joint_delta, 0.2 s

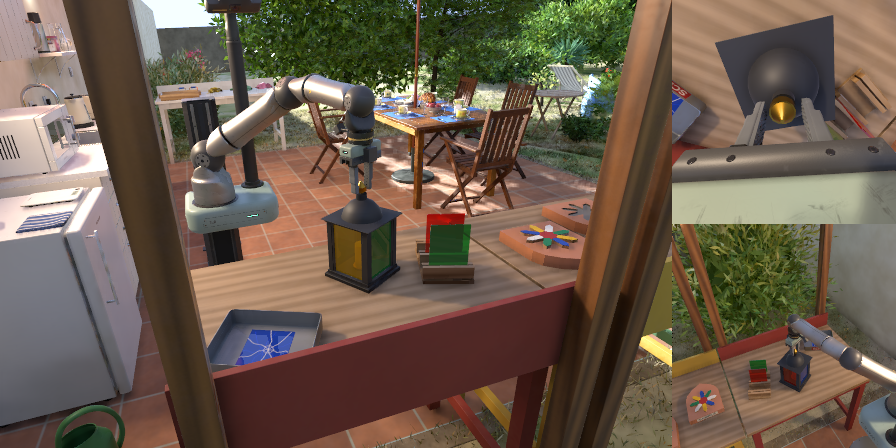R joints -67 54 -66 64 48 87 166, 546 376 269, 0 0 -100, -43 90 0, 40. Torso joints 545. Camera 1560 -10 649, -87 27 -41, 31 95 -4

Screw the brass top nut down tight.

R504493514502488494436500
